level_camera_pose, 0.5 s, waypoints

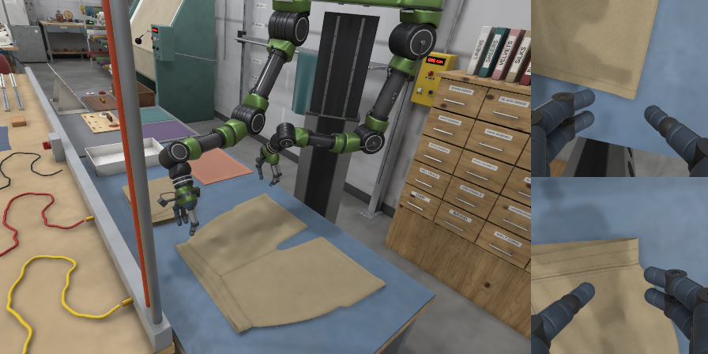R -202 638 811, 0 100 0, -63 0 78, 48, tips 0 -33 145, 12 32 146, -12 32 146. L 62 637 1166, 0 100 0, -74 0 67, 48, tips 0 33 146, 12 -32 147, -12 -32 147. Base. Camera 737, 4 47 88, 100 -8 0
R449660453500600500437500578048t500500500i500500500m500500500 L515659541500600500426500567048t500500500i500500500m500500500 B500500500

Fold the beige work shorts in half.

R449669453500600500437501578048t500499500 L515668541501600499426502568048t500499500
